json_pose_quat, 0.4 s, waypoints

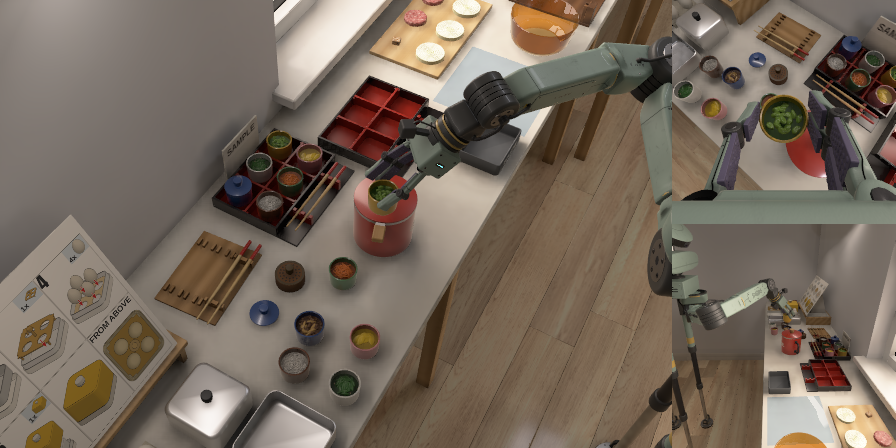R 727 100 225, 50 44 -75, 66 -75 0, 54. Base. Camera 335 884 1247, 32 -52 -79, -84 -54 1
{"arm": {"position": [0.727, 0.100, 0.225], "rotation": [0.128, -0.874, -0.331, -0.332], "gripper": 0.054}, "base": [0.000, 0.000, 0.000]}

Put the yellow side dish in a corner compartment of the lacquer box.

{"arm": {"position": [0.807, -0.031, 0.225], "rotation": [0.061, -0.921, -0.158, -0.350], "gripper": 0.046}}
